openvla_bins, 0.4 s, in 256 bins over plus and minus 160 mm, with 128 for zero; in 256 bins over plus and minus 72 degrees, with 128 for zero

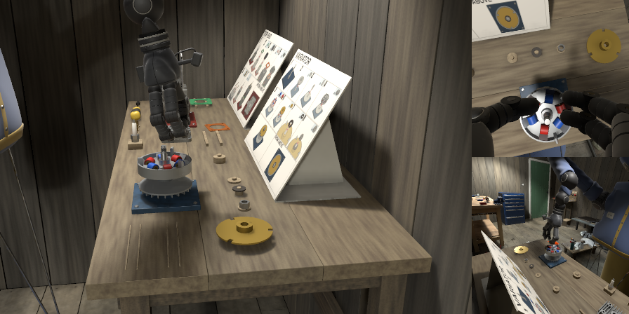R -114 -47 1043, 23 93 28, -12 32 -94, 30, tips 0 -27 160, 15 25 160, -15 25 161. Base. Camera 456, 0 -94 -34

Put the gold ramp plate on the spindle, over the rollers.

128 127 127 128 128 128 62 128 128 127 128 128 128 128 128 127 128 128 128
